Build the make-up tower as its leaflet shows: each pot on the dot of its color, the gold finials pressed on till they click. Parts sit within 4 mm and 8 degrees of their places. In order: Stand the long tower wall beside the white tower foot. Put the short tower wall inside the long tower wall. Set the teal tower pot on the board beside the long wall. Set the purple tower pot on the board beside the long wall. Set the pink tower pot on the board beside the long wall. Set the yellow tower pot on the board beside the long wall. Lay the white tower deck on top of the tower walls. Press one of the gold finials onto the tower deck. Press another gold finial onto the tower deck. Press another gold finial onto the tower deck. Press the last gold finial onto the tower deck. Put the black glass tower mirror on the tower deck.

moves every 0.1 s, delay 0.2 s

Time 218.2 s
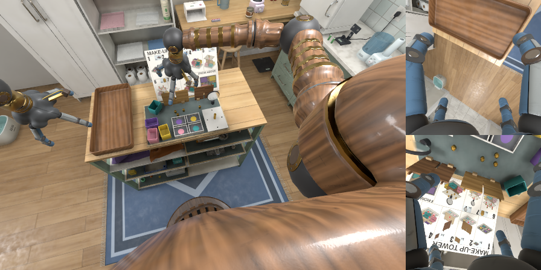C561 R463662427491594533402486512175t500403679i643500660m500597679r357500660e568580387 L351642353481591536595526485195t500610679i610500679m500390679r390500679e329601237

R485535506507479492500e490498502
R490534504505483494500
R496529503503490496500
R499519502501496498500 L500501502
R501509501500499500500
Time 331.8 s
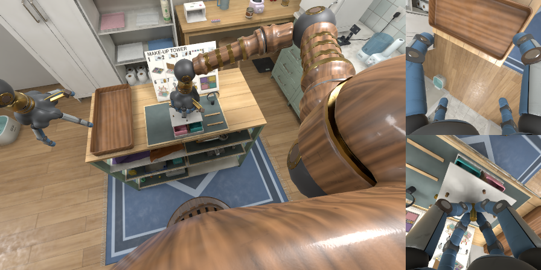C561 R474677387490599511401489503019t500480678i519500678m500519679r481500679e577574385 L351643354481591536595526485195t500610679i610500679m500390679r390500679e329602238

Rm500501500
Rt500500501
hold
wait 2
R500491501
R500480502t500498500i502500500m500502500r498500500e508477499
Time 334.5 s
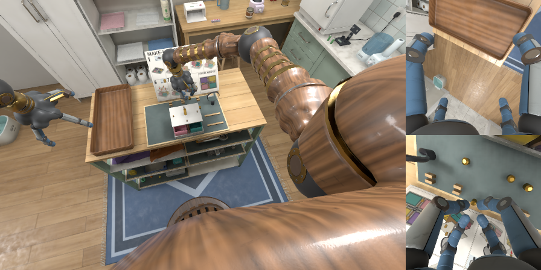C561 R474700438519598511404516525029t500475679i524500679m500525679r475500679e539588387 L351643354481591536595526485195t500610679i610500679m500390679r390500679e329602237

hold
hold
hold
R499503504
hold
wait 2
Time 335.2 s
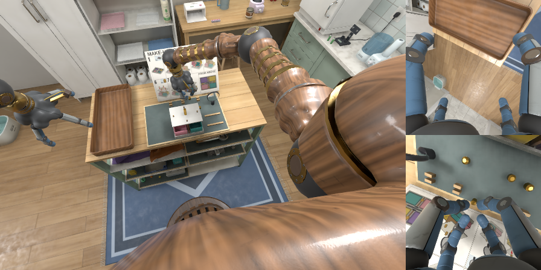C561 R474700438519597512404516525029t500475679i524500679m500525679r475500679e539588387 L351643354481591536595526485195t500610679i610500679m500390679r390500679e330602237

R502514504
R504526505t500504500i498500500m500497500r503500500
R504528506t500506500i496500500m500495500r505500500
R503522506i495500500m500495500r505500500e509499502
R501513505t500506500i495500500m500495500r505500500e512493503
R499506503t500506500i495500500m500494500r505500500
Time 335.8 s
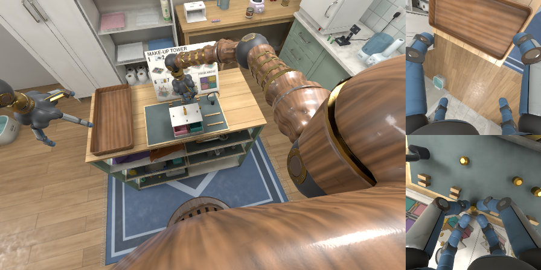C561 R476709439519598511404516525022t500480679i522500679m500522679r478500679e537594386 L351643354481591536595526485195t500610679i610500679m500390679r390500679e330602237

Rt500506500i495500500m500495500r506500500
R500504503t500506500i495500500m500495500r506500500
Rt500501499i495500500m501500499r506500499
Rt500504498i496500498m500495498r504500498
Rt500508495i491500494m500489494r509500494
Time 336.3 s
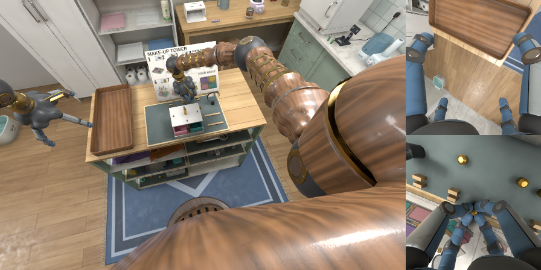C561 R476710440519598512404516525011t500486681i516500680m500517680r484500680e537595386 L351643354481591536595526485195t500610679i610500679m500390679r390500679e330602238

Rt500512494i486500491m500483491r514500491
R499503502t500512494i485500491m500483491r515500491
R498493500500498499500t500511494
R496480498499495500500m500484491r514499492
R497467492498489501500e532463511
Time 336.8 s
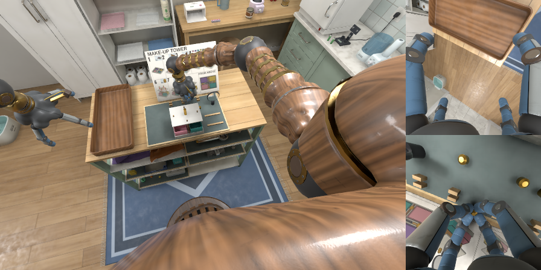C561 R476710439519597512404516524009t500487679i515500679m500516679r486501679e537594386 L351643354481591536595526485195t500610679i610500679m500390679r390500679e330602237

R500461485497483501500e541456510
R503460480497479501500e546455507
R506461477497476501500e545455505
R508464475497475501500e547458501
R509468474497475501500i485502491e546462498
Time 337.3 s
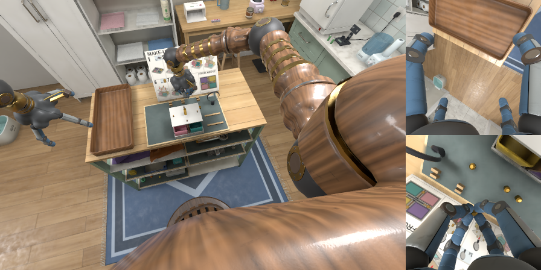C561 R475690431514598514401515495009t500487679i515500679m500516679r486501679e552577390 L351643354481591536595526485195t500610679i610500679m500390679r390500679e330602237

R510471474497475501500e541461497
R510474472498475501500
R508475470499475501500
R507477468499474501500
R507482465499474501500e530469491
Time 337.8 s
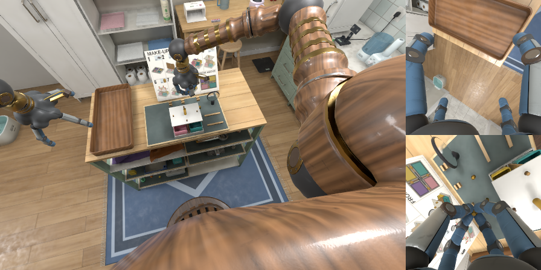C561 R480671415504599517414512450009t500488679i515500678m499516679r486501679e569561388 L351643354481591536595526485195t500610679i610500679m500390679r390500679e329602238

R505487462500475501500
R502493460501476501500
R498501459501477500500
R494509460501478500500e504490498
R490516462501480500500
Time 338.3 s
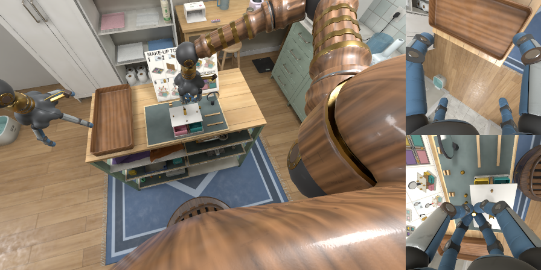C561 R482664394494598519447513416009t500488679i515500678m499516679r486501679e578554386 L351643354481591536595526485195t500610679i610500679m500390679r390500679e329602238

R490519469501485500500
R492519478501489501500
R495517489500493501500
R498515497500497500500
R500510501
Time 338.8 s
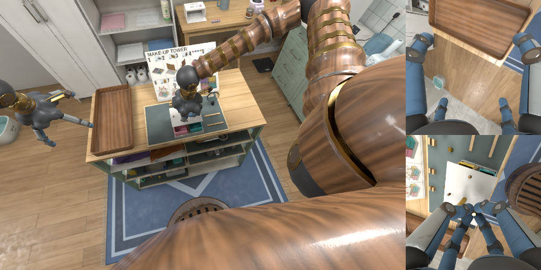C561 R477672377488597519474516405009t500488679i515500678m499516679r486501679e573559387 L351644354481591536595526485195t500610679i610500679m500390679r390500679e330603238

R500504502
hold
Ri485502491m501483490
hold
hold
hold
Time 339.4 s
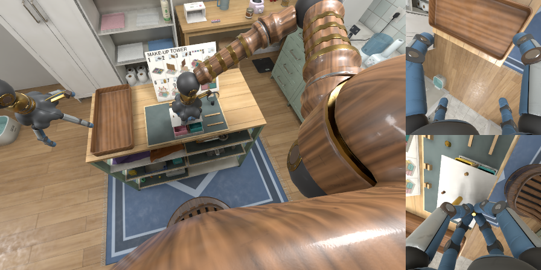C561 R477675376488597519476516404009t500488679i515500678m500516679r486501679e573560387 L351644354481591536595526485195t500610679i610500679m500390679r390500679e329603238

R500501501
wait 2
R500502502
hold
R500503502499500500500i486503492r513498492
R500504503497500500500
R500507503497501500500
R500510502
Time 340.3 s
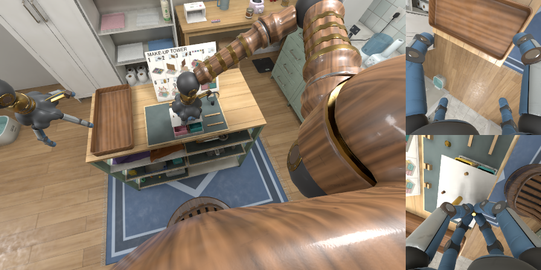C561 R477675376488598518476515404009t500488679i515500678m500516679r486501678e573560387 L351644354481591536595526485195t500610679i610500679m500390679r390500679e330603238

R500510502
R500506502
hold
hold
R500504502499499500500t501518489i474503483m500470480r524499484
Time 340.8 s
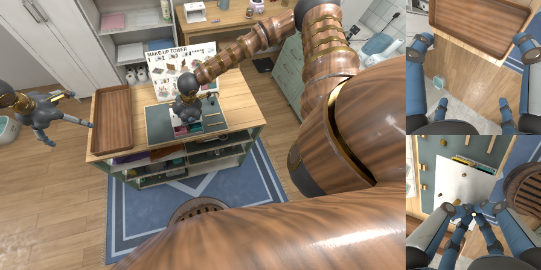C561 R477678376488598516475513404009t500488679i515500678m500516679r486501678e573563387 L351644354481591536595526485195t500610679i610500679m500390679r390500679e329603238

R500506503t501528479i460502468m500457464r539499469
R501507503499500500500t501532475i455502461m501452457r544499463
R500507502t501532475r543499463
R500509502t501531476
R501513502t501531476m502453458
